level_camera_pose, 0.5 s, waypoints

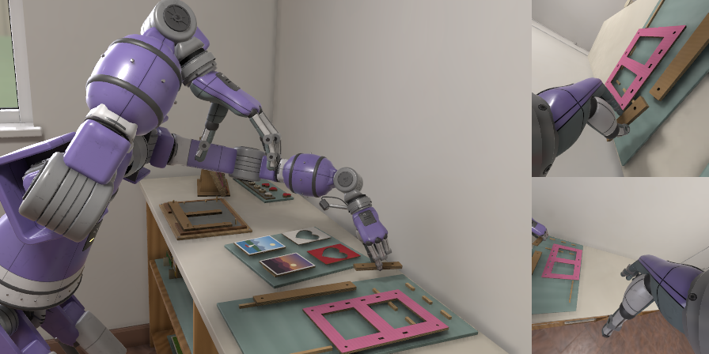R -39 214 819, 0 100 0, 99 0 -15, 96, tips 15 -12 123, 21 106 124, 4 106 125, -13 107 122. L 306 588 1234, 35 94 4, -18 3 98, 11, tips 15 -27 125, 15 -63 126, 7 -44 73, -10 -40 65. Base. Camera 661, 1 29 96, 100 -4 0
R490554455500600500599500485096t500500500i500500500m500500500r500500500 L577647559535594504482503598011t500500500i500500500m500500500r500500500 B500500500

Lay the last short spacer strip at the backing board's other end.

L529646559533593485538501592008t500498500i500503499
